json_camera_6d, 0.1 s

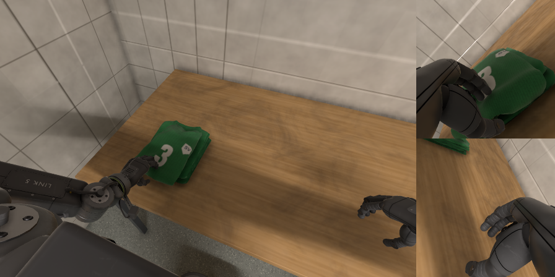R 342 181 408, 0 64 76, -33 -72 61, 44, tips 12 11 104, 18 68 105, 3 68 105, -11 68 102, -23 70 92. L -180 111 631, 15 29 95, -39 89 -21, 36, tips 12 -15 105, 17 -64 105, 3 -64 105, -11 -64 102, -23 -66 92. Base. Head 22 50. Camera 1431, 0 -64 -77
{"right": {"position": [0.342, 0.181, 0.408], "rotation": [-0.944, 0.252, -0.214, -0.330, -0.722, 0.608], "gripper": 0.044, "thumb": [0.012, 0.011, 0.104], "index": [0.018, 0.068, 0.105], "middle": [0.003, 0.068, 0.105], "ring": [-0.011, 0.068, 0.102], "little": [-0.023, 0.070, 0.092]}, "left": {"position": [-0.180, 0.111, 0.631], "rotation": [0.907, 0.341, -0.247, -0.394, 0.894, -0.213], "gripper": 0.036, "thumb": [0.012, -0.015, 0.105], "index": [0.017, -0.064, 0.105], "middle": [0.003, -0.064, 0.105], "ring": [-0.011, -0.064, 0.102], "little": [-0.023, -0.066, 0.092]}, "base": [0.000, 0.000, 0.000], "head": [0.383, 0.874]}

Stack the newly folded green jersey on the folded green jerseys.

{"right": {"position": [0.342, 0.181, 0.408], "rotation": [-0.944, 0.252, -0.214, -0.330, -0.722, 0.608], "gripper": 0.045, "thumb": [0.012, 0.011, 0.104], "index": [0.018, 0.068, 0.105], "middle": [0.003, 0.067, 0.105], "ring": [-0.011, 0.067, 0.102], "little": [-0.023, 0.070, 0.092]}, "left": {"position": [-0.187, 0.109, 0.619], "rotation": [0.889, 0.377, -0.262, -0.440, 0.861, -0.254], "gripper": 0.039, "thumb": [0.013, -0.014, 0.105], "index": [0.017, -0.065, 0.105], "middle": [0.003, -0.065, 0.105], "ring": [-0.011, -0.065, 0.102], "little": [-0.023, -0.067, 0.092]}, "base": [0.000, 0.000, 0.000], "head": [0.382, 0.874]}
